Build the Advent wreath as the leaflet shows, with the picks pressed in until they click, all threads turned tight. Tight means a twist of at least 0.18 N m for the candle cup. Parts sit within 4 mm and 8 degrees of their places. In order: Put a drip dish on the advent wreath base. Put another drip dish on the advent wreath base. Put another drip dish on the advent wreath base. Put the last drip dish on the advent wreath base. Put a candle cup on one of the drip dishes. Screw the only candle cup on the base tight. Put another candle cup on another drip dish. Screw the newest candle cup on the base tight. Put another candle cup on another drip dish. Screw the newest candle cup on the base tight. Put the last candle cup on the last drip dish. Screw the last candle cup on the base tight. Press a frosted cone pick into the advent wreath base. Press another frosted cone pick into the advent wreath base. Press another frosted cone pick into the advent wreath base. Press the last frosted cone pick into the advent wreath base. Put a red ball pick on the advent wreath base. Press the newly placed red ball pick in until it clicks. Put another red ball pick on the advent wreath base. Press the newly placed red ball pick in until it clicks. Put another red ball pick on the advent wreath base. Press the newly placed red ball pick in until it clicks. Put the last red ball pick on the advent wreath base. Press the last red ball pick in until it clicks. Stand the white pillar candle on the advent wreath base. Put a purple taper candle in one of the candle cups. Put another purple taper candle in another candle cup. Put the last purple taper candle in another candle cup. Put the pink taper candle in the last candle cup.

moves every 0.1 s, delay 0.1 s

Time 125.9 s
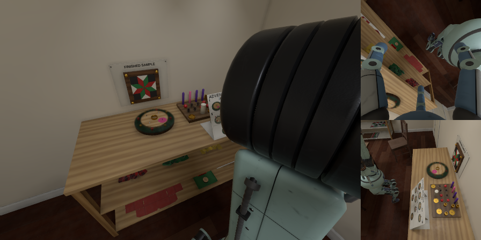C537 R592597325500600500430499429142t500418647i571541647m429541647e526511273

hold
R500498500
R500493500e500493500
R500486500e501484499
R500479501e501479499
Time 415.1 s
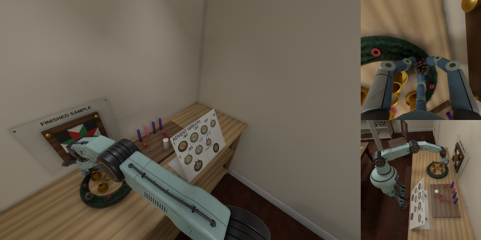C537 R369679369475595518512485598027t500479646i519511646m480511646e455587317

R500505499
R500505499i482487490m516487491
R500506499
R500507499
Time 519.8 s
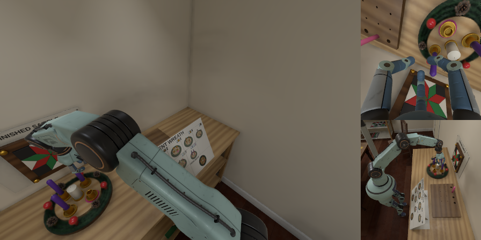C537 R388641357495596526422513439032t500477647i521512646m479512647e466551307

R522505555502494501500
R522505557502493501500
R522505556502493500500
R522506556502494500500
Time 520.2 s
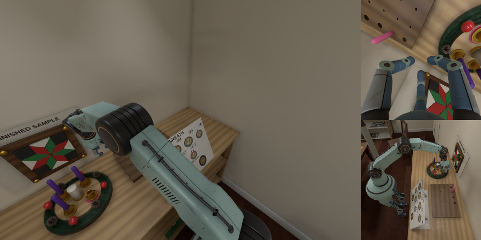C537 R397643381491596527428513431032t500477647i521512646m479512647e470554318

R522507556502494500500
R521507554502495500500
R520508553502495500500
R518509547502496500500
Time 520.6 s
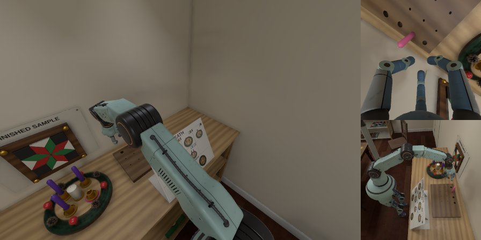C537 R406646405489595528435515426032t500477647i521512646m479512647e474565331

R513511535501498500500
R509513522501499499500
R504515510
R500514502
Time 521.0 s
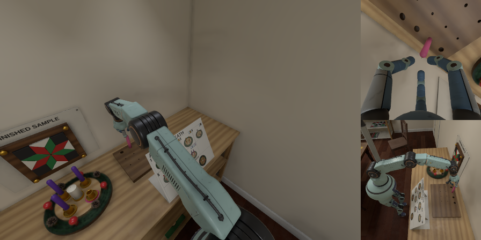C537 R411650418489595529437516424032t500477647i521512646m479512647e475573336

R499508499
hold
hold
R500500500
